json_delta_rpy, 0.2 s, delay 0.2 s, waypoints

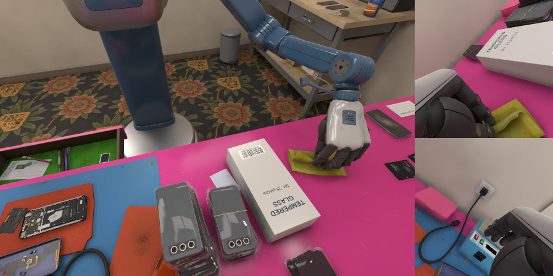R 747 -273 1023, 10 0 -100, 100 1 10, 136, tips 21 -16 175, 30 148 177, 6 149 178, -18 150 173, -40 147 146. L 744 523 794, 4 -3 -100, -92 40 -5, 0, tips 21 -57 178, 31 -74 179, 5 -73 178, -18 -70 173, -40 -73 155. Camera 1014 84 1327, -64 17 -75, 27 96 -1

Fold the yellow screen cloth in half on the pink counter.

{"right": {"position": {"x": -0.1, "y": 0.1, "z": 0.1}, "rotation": {"roll": -0.2, "pitch": 0.6, "yaw": -0.1}, "thumb": {"thumb_x": -0.1, "thumb_y": 0.0, "thumb_z": 0.0}}, "left": {"position": {"x": 0.0, "y": -0.2, "z": 0.0}, "grip": 0.07, "thumb": {"thumb_x": 1.0, "thumb_y": 10.0, "thumb_z": -1.0}, "index": {"index_x": -1.0, "index_y": -16.0, "index_z": 2.0}, "middle": {"middle_x": 0.0, "middle_y": -18.0, "middle_z": 1.0}, "ring": {"ring_x": -1.0, "ring_y": -18.0, "ring_z": 1.0}, "little": {"little_x": -2.0, "little_y": -20.0, "little_z": 1.0}}}
